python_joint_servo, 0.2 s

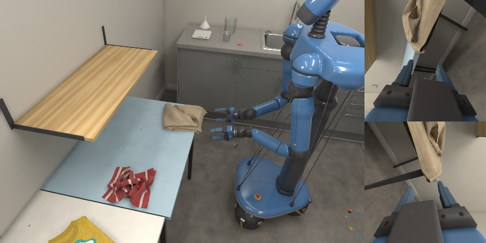R joints -38 -23 108 -72 -43 0, 457 -102 762, 96 -6 -26, 25 -19 95, 63. L joints -37 -23 108 -73 -41 0, 458 106 759, 96 6 -26, -25 -18 -95, 60. Torso joints 567. Base. Camera 413 1365 1851, 15 -77 -62, -98 -22 2
right.servo_j([-0.667, -0.399, 1.892, -1.263, -0.745, -0.007])
right.gripper.move(0.063)
left.servo_j([-0.646, -0.403, 1.886, -1.269, -0.718, -0.006])
left.gripper.move(0.060)
torso.move(0.567)
base.move(0.000, 0.000, 0.000)

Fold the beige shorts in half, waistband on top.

right.servo_j([-0.609, -0.396, 1.834, -1.455, -0.601, 0.061])
left.servo_j([-0.581, -0.402, 1.829, -1.464, -0.567, 0.074])
left.gripper.move(0.064)
